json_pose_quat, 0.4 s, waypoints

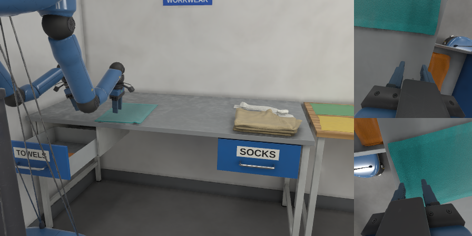R 559 -201 846, 11 10 -99, 99 3 11, 44. L 552 23 846, 12 -26 -96, -99 -4 -11, 44. Base. Camera -1001 -947 1319, 92 24 -30, 25 -97 0
{"right": {"position": [0.559, -0.201, 0.846], "rotation": [0.003, 0.691, 0.719, 0.076], "gripper": 0.044}, "left": {"position": [0.552, 0.023, 0.846], "rotation": [0.051, 0.708, -0.691, 0.135], "gripper": 0.044}, "base": [0.000, 0.000, 0.000]}

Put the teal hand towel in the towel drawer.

{"right": {"position": [0.657, -0.316, 0.824], "rotation": [-0.019, 0.683, 0.730, 0.015]}, "left": {"position": [0.644, -0.095, 0.822], "rotation": [0.142, 0.716, -0.667, 0.149]}}
